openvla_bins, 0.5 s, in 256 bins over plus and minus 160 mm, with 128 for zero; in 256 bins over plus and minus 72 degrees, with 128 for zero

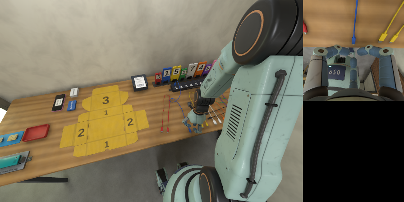R 251 160 705, 4 71 70, 96 16 -22, 21, tips 0 -19 132, 16 9 132, -16 9 132. Base. Camera 1509, 0 -58 -82

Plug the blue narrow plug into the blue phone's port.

128 136 138 128 128 128 38 128 128 128 128 128 128 128 128 128 128 128 128
